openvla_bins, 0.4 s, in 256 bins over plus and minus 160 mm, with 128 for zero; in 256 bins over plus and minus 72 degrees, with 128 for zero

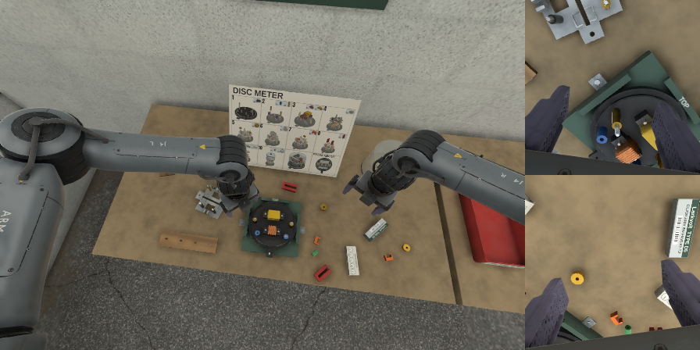R 307 78 729, 0 40 91, 75 60 -26, 94. L -65 94 736, 0 40 91, 84 -49 21, 83. Base. Head 7 66. Camera 836, 0 -41 -91

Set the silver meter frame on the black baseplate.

128 128 128 128 128 128 255 64 123 138 128 155 190 225 128 128 128 128 128
